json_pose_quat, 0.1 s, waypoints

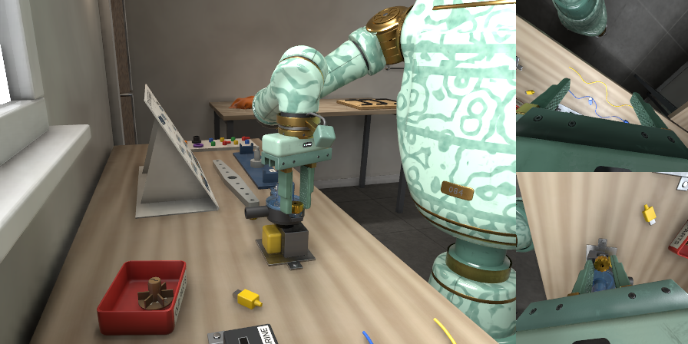R 431 -129 119, 0 0 -100, 100 -4 0, 31. L 320 249 286, -1 0 -100, -1 100 0, 110. Base. Camera 847 327 366, -57 -77 -30, -81 59 0
{"right": {"position": [0.431, -0.129, 0.119], "rotation": [0.002, -0.722, -0.692, 0.001], "gripper": 0.031}, "left": {"position": [0.320, 0.249, 0.286], "rotation": [0.006, 0.004, -1.000, 0.000], "gripper": 0.110}, "base": [0.000, 0.000, 0.000]}

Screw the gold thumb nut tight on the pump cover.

{"right": {"position": [0.432, -0.130, 0.118], "rotation": [0.002, -0.864, -0.503, 0.001], "gripper": 0.002}, "left": {"position": [0.320, 0.250, 0.286], "rotation": [0.002, -0.001, -1.000, 0.001]}}
